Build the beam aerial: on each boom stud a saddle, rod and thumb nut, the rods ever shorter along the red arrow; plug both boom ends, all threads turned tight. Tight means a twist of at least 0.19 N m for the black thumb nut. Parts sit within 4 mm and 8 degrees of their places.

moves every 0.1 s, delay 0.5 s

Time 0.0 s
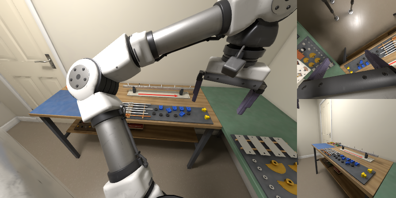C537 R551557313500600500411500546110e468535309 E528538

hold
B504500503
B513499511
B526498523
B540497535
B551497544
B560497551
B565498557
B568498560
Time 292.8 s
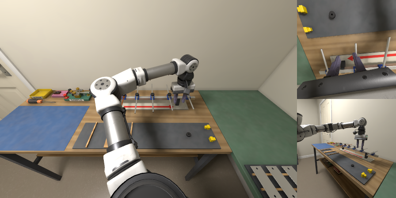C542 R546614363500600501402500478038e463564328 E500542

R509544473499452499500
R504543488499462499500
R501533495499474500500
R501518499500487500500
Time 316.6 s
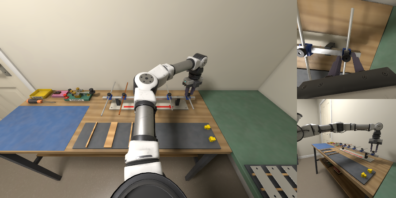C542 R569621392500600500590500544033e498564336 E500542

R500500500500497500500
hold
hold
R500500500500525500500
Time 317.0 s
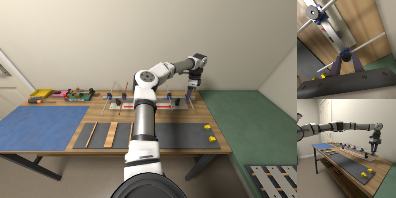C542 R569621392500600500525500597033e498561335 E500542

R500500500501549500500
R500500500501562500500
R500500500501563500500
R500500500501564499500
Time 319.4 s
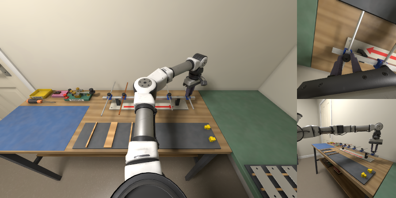C542 R569622392499600499405499468025e498570337 E500542

R500500500500517499500
hold
R500500500500496499500
R500500500500475500500
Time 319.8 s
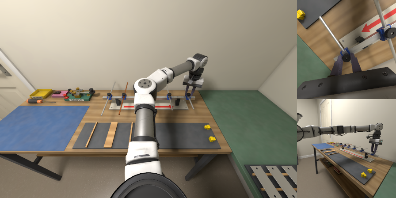C542 R569622392499600500410499543025e498571337 E500542

R500500500499452500500
R500500500499439500500
R500500500499437500500
R500500500499437501500
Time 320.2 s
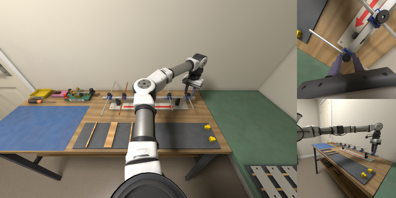C542 R569622392500600500423500563033e497571337 E500542

R500500500499437501500
R500500500500437500500
R500500500500437500500
R500500500499436500500
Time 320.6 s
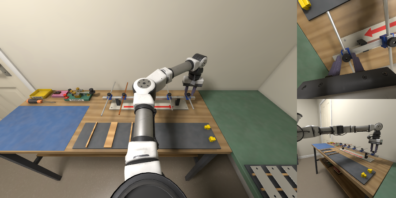C542 R569622392500600500400500504033e497571337 E500542

R500500500499436500500
R500500500499437500500
R500499500499437500500
R500499500499437500500
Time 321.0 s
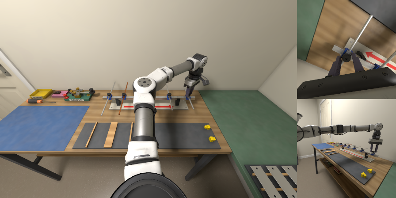C542 R569622392500600500433500426033e497569337 E500542

R500500500499437501500
R500501500499437501500e502498500
R501500500500436501500
R500500500500436500500
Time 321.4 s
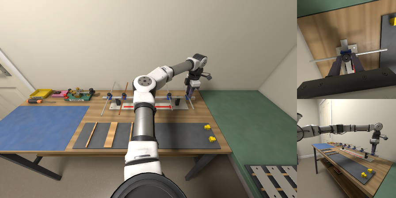C542 R569622392500600500526500403033e497567337 E500542

R500500500500437500500
R500500500499437500500
R501500500499437500500
R500500500499437500500
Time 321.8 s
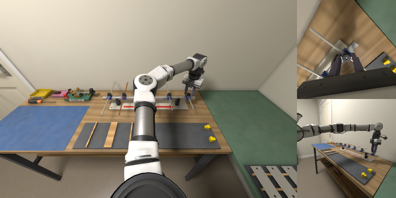C542 R569622392500600500586500449033e498566336 E500542

R500500500499441500483
R500499500499461500500
R500500500500484501500
R500500499500497501500
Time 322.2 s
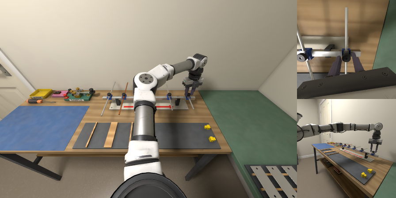C542 R569622392500600500594500534033e497564336 E500542

hold
hold
hold
hold
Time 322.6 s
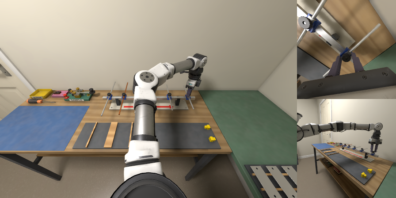C542 R569621392500600500552500585026e498562336 E500542

R500501500500524500500
R500501500500547500500
R500501500500560500500
R500501500501560499500
R500501500501561499500
R500501500501561499500
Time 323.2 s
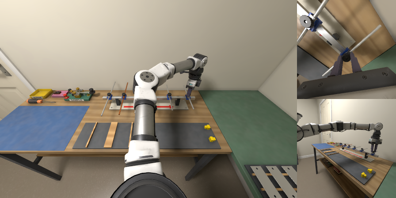C542 R569621392500600500553500585024e498562336 E500542

R500501500501561499500
R500501500501560499500
R500501500500560499500
R500501500500561500500
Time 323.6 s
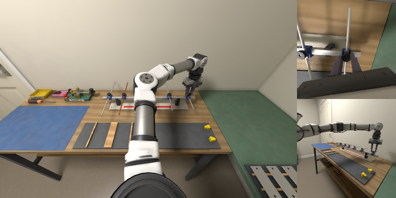C542 R569622392500600500598500519024e498564336 E500542

R500501500500561499500
R500501500501561499500
R500501500501560499500
R500501500501560500500
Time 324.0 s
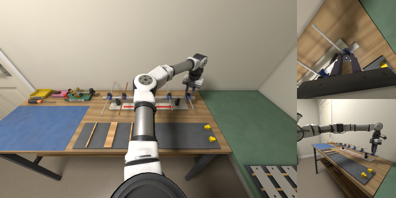C542 R569622392500600500580500440024e497566336 E500542

R500501500501561500500
R500501500501561500500
R500501500501561499500
R500501500501560499500
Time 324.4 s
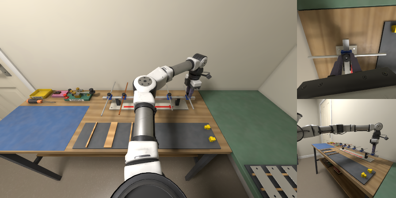C542 R569622392500600500507500400024e497568337 E500542

R500501500501555499500
R500501500501549499500
R500501500501541499500
R500501500500534499500
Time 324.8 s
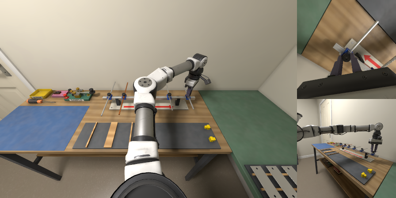C542 R569622392499600500431499428024e498569337 E500542

R500501500500521500500
R500501500500510500500
hold
hold
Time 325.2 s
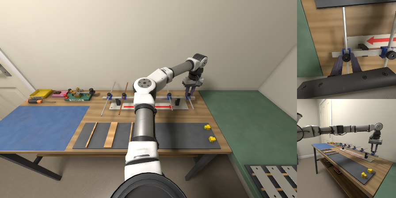C542 R569622392500600500400500497025e497571337 E500542

hold
hold
hold
R500501500500515500500
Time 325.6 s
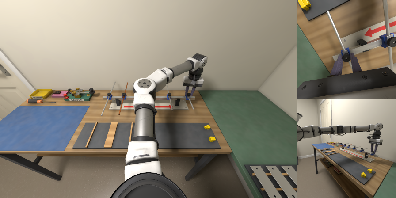C542 R569622392500600500401500516025e497571337 E500542

R500501500501529500500
R500501500501538499500
R500501500500536499510
R500501500500525500508
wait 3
